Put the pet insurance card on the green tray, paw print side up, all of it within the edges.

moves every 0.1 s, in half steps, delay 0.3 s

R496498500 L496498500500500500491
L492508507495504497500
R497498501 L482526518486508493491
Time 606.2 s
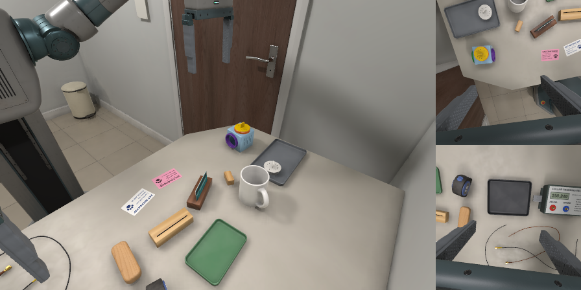C537 R430573270500600500429500429128e346521271 L495547414500600500430500429128e449478487

L473546529477514489500
L464562538469518485500
L460566536469518485490
L464560525473516487500
L469552514478514490500
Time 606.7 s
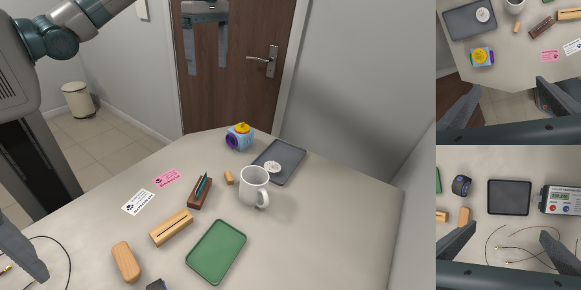C537 R430573270500600500429500429128e346521271 L492551417503600492427497432110e448484495

L474546508482514491500
L475542506484512492491e516710512
L473552496481516489500e515732487
L471568486478518485500e497732479
L470580470476524480491e477706478
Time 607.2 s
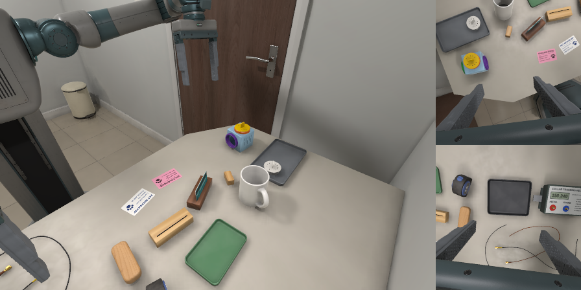C537 R430573270500600500429500429128e346521271 L487562422510596474419492441091e448517514

L474582448476528475500e469660481
L483574425482532473491e480606482
L493566408491538473500e501544479
L500554402500538478490e526494473
L505544411508536484500e543470461
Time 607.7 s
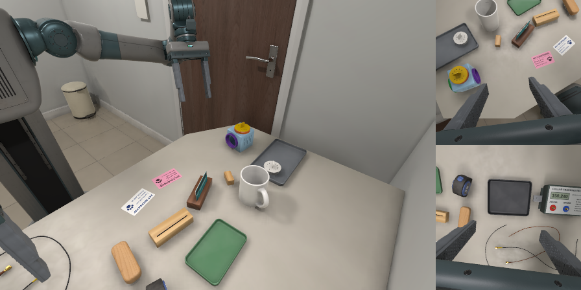C537 R430573270500600500429500429128e346521271 L482576416516589458411494455073e447561511

L505534425512530488500e550478446
L507530435516526490491e552518414
L509530431521526492500e557550381
L510532423527526495491e561560354
L512532410529528499500
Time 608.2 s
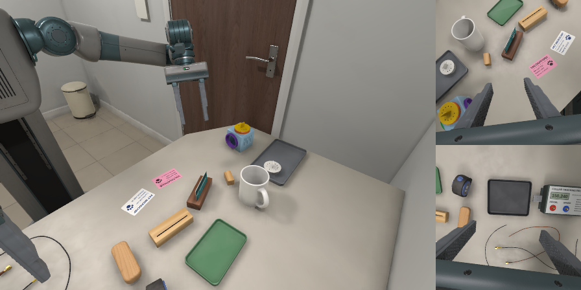C537 R430573270500600500429500429128e346521271 L482587399516588456403507478054e451563505

L514532402535530501500e563516331
L514534398537532502500e562482339
L516534397539534503500e559452344
L518534398538534505500e553436352
L519534400537534507500e545426351
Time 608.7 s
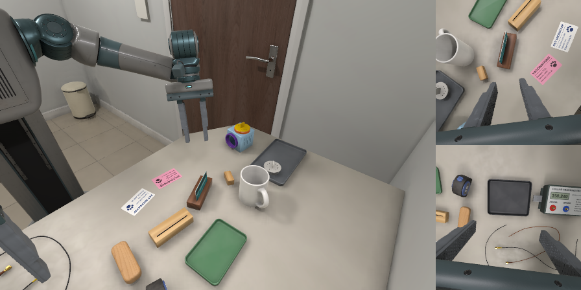C537 R430573270500600500429500429128e346521271 L485594383510595470400510498045e462572479

L518530411532532507500e534428365
L516524425527530504500e522438384
L511514450519524502500e512454419
Le505476452
hold
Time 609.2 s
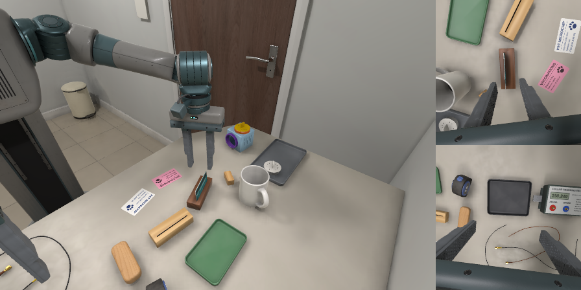C537 R430573270500600500429500429128e346521271 L488601363501600494403502523045e472561449

hold
hold
hold
hold
hold
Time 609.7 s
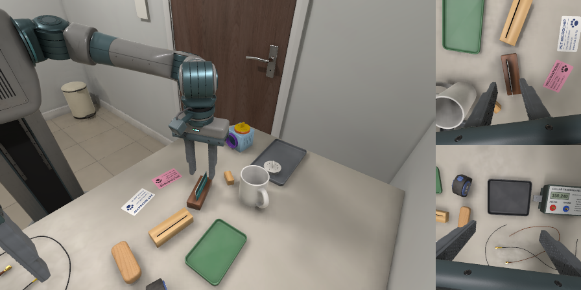C537 R430573270500600500429500429128e346521271 L490603359500600500405500532045e473555440

hold
L496496500
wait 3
L496512500e500496500
L496528500e501494503
L496542500e500500504
L497544501
L497538501499498502500
L497528501
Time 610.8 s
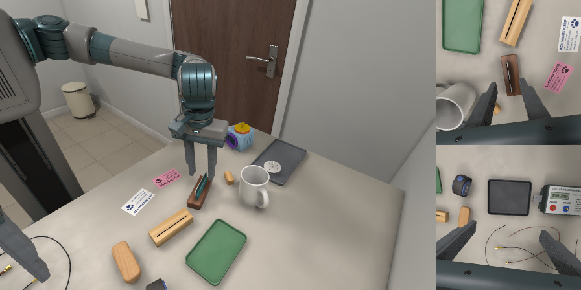C537 R430573270500600500429500429128e346521271 L489605358500600500405500532045e473555440

hold
hold
hold
L497498501500500500460
L497498501500500500460
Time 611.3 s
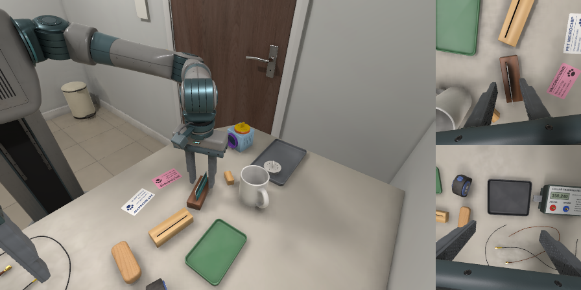C537 R430573270500600500429500429128e346521271 L489612358499600500405499531045e473556441

L497498501500500500470
hold
hold
hold
L497484501
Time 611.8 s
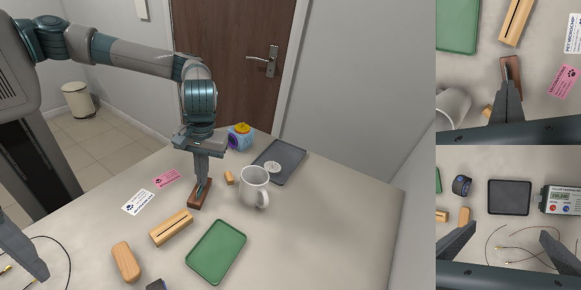C537 R430573270500600500429500429128e346521271 L489612358499600500405499531000e473556441

L497470501
L497448501
L496438498
L498440495498494499500
L498454490496484500500
L500468482492472503500
